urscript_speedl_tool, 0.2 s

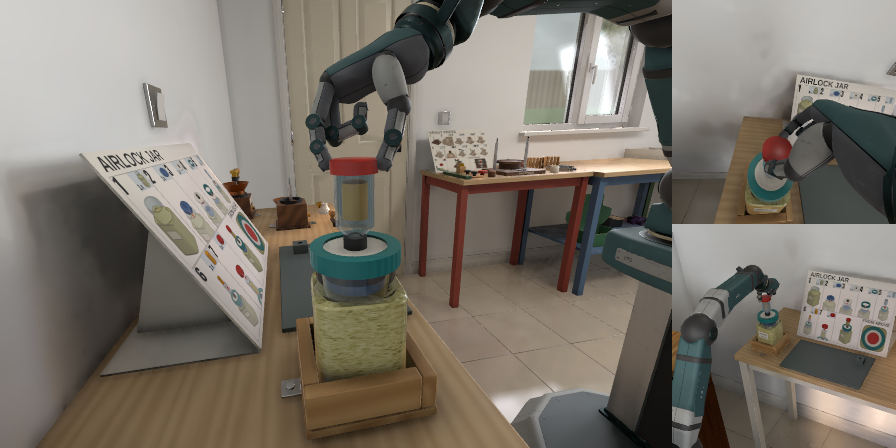R 16 23 301, -11 87 -47, -97 0 23, 25, tips 15 19 124, 17 73 125, 7 45 63. Camera 267, -1 28 96, 100 4 0

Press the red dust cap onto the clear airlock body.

speedl(in_tool([-0.001, 0.000, -0.002, 0.00, 0.00, 0.00]), a=5)
rq_move(181)
set_thumb([-0.005, -0.062, 0.010])
set_index([-0.001, 0.065, 0.012])
set_middle([0.000, 0.000, 0.000])
